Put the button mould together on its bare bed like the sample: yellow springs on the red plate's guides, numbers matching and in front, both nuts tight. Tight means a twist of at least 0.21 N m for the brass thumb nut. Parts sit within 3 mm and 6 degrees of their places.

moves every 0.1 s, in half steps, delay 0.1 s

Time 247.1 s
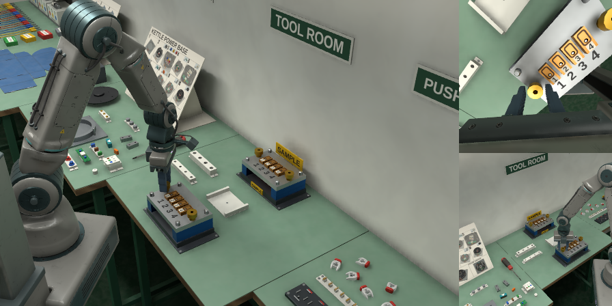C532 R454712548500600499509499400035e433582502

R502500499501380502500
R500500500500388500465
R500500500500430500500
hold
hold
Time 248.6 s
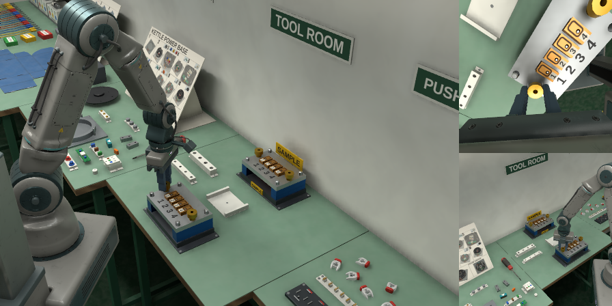C532 R454713548499600500451500413026e428581507

R501500497497610499500
R501500497497610499500
R499500498498610501500
R498500497498610501500
R498500497498610501500
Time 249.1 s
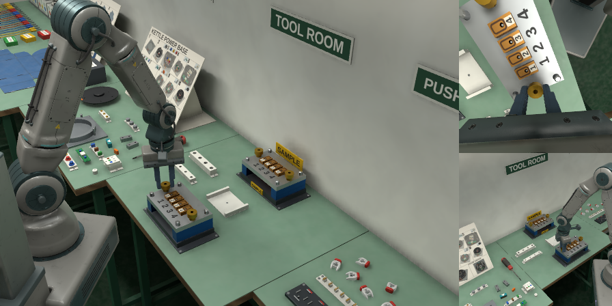C532 R455713548500600500400500497026e423580511

R498500497498610501500
R498500497498610501500
R498500497498610501500
R498500497498610501500
R496500498499612503500
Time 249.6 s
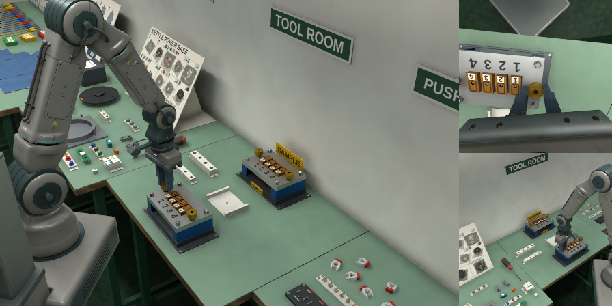C532 R455713548500600500446500584026e418580516

R496500498499604503500
R499500498500564500500
R499500498500524500500
hold
hold
